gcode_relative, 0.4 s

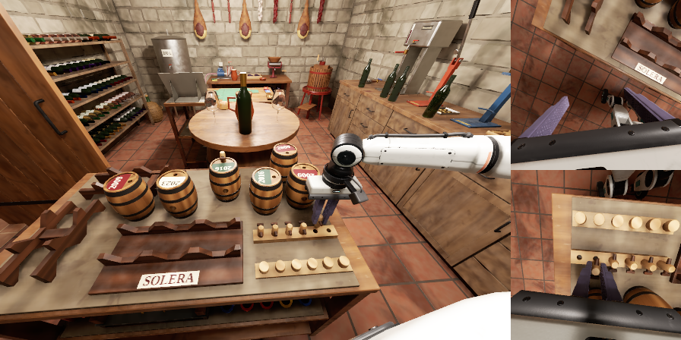R 392 -328 97, 0 0 -100, 33 95 0, 19. L 320 390 270, 0 0 -100, 34 -94 0, 128. Base. Head -19 39. Camera 151 -28 560, 74 -25 -63, -33 -94 0

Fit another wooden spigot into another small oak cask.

T1 G91 G1 X26.0 Y-5.2 Z54.0 A0.2 B-0.3 C-38.9 S0.5
